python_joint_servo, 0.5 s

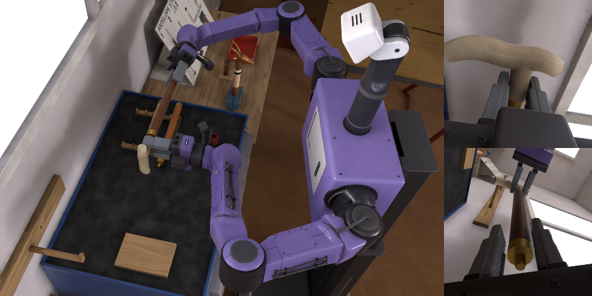R joints 87 78 84 94 163 74 117, 527 -256 229, 20 98 1, -52 10 85, 35. L joints 98 28 74 118 -29 93 -14, 577 -8 233, 98 -20 -2, 2 0 100, 25. Torso joints 833. Base. Camera 428 750 1237, -4 -60 -80, -100 -1 6
right.servo_j([1.517, 1.357, 1.464, 1.636, 2.851, 1.293, 2.046])
right.gripper.move(0.035)
left.servo_j([1.708, 0.489, 1.294, 2.059, -0.514, 1.622, -0.239])
left.gripper.move(0.025)
torso.move(0.833)
base.move(0.000, 0.000, 0.000)

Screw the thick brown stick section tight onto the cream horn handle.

right.servo_j([1.423, 1.357, 1.575, 1.635, 2.824, 1.297, 0.669])
left.servo_j([1.707, 0.489, 1.294, 2.061, -0.516, 1.623, -0.236])
left.gripper.move(0.015)
